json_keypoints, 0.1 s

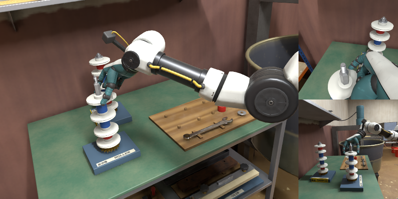R 713 -149 226, 38 48 -79, 78 -62 0, 51, tips 16 2 125, 15 90 125, 7 45 63, -10 43 56, -22 42 51. Base. Camera 245 372 544, 44 -77 -46, -89 -45 -10
{"arm": {"points": [667.1, -206.5, 320.5, 685.2, -126.8, 225.9, 740.5, -170.7, 225.8], "thumb": [16.1, 1.7, 124.6], "index": [14.5, 89.7, 125.4], "middle": [6.6, 44.8, 63.0], "ring": [-10.2, 42.7, 56.2], "little": [-21.9, 41.6, 51.0]}, "base": [0.0, 0.0, 0.000]}

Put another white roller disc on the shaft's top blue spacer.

{"arm": {"points": [667.4, -206.3, 315.7, 690.7, -130.8, 221.0, 735.5, -166.4, 220.9], "thumb": [16.1, 0.7, 124.6], "index": [14.5, 90.7, 125.4], "middle": [6.6, 44.8, 62.9], "ring": [-10.5, 42.2, 56.0], "little": [-21.4, 41.8, 51.7]}, "base": [-0.1, 0.1, 0.000]}
